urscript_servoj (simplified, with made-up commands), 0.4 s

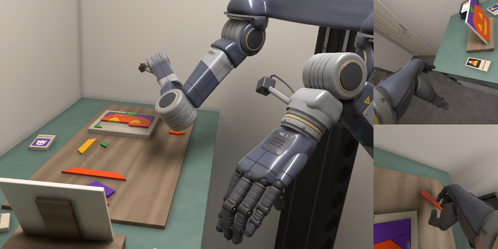R joints 6 49 91 108 -80 -80 55, 90 -526 45, 1 0 -100, -97 -25 -1, 13, tips 17 27 107, 17 66 108, 6 43 74, -10 40 65, -22 40 58. L joints 52 55 -49 105 40 -98 20, 517 278 198, 0 0 -100, -100 0 0, 96, tips 15 12 123, 21 -106 124, 4 -106 125, -13 -107 122, -28 -104 102. Torso joints 621. Base. Camera 911 596 517, -58 -73 -35, -80 60 7
right: servoj([0.1081, 0.8484, 1.5802, 1.8794, -1.3882, -1.3956, 0.9643])
right: rq_move(222)
right: set_thumb([0.017, 0.027, 0.107])
right: set_index([0.017, 0.066, 0.108])
right: set_middle([0.006, 0.043, 0.074])
right: set_ring([-0.010, 0.040, 0.065])
right: set_little([-0.022, 0.040, 0.058])
left: servoj([0.9014, 0.9584, -0.8594, 1.8357, 0.7048, -1.7023, 0.3490])
left: rq_move(0)
left: set_thumb([0.015, 0.012, 0.123])
left: set_index([0.021, -0.106, 0.124])
left: set_middle([0.004, -0.106, 0.125])
left: set_ring([-0.013, -0.107, 0.122])
left: set_little([-0.028, -0.104, 0.102])
set_torso([0.621])
set_base([0.000, 0.000, 0.0000])

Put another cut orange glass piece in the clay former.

right: servoj([0.1784, 0.8254, 1.6002, 1.8479, -1.3695, -1.3807, 1.0001])
right: rq_move(221)
right: set_index([0.018, 0.066, 0.108])
right: set_middle([0.006, 0.043, 0.073])
right: set_little([-0.021, 0.039, 0.059])
left: servoj([0.9013, 0.9585, -0.8597, 1.8341, 0.7045, -1.7014, 0.3482])
